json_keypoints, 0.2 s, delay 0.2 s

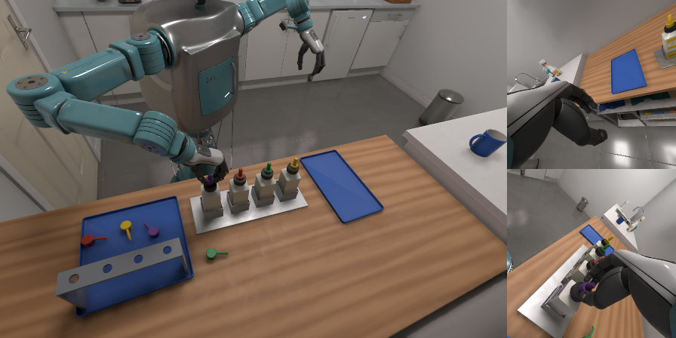R 418 -368 182, 1 0 -100, 58 82 0, 18, tips 15 30 124, 24 63 125, 6 63 125. L 402 238 278, 0 0 -100, -100 1 0, 46, tips 15 -16 124, 23 -77 125, 6 -77 126. Base. Camera 719 -676 710, -32 59 -75, 82 57 10
{"right": {"points": [417.3, -367.6, 301.6, 406.9, -383.3, 181.6, 429.0, -352.1, 181.7], "thumb": [15.1, 29.7, 124.5], "index": [23.6, 63.3, 125.0], "middle": [6.4, 62.7, 125.3]}, "left": {"points": [401.4, 238.2, 398.5, 368.9, 238.1, 278.4, 434.4, 237.5, 278.6], "thumb": [15.0, -16.5, 124.4], "index": [23.4, -76.9, 125.3], "middle": [6.2, -77.2, 125.6]}, "base": [0.0, 0.0, 0.000]}

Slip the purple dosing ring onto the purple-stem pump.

{"right": {"points": [394.8, -416.8, 327.2, 378.1, -440.0, 207.3, 410.8, -394.1, 207.1], "thumb": [15.1, 21.2, 123.5], "index": [23.6, 71.8, 124.9], "middle": [6.4, 73.1, 124.8]}, "left": {"points": [401.3, 238.3, 398.5, 369.0, 238.1, 278.4, 434.2, 237.5, 278.6], "thumb": [15.2, -16.2, 124.4], "index": [23.4, -77.1, 125.4], "middle": [6.2, -77.2, 125.5]}, "base": [0.1, 0.1, 0.000]}
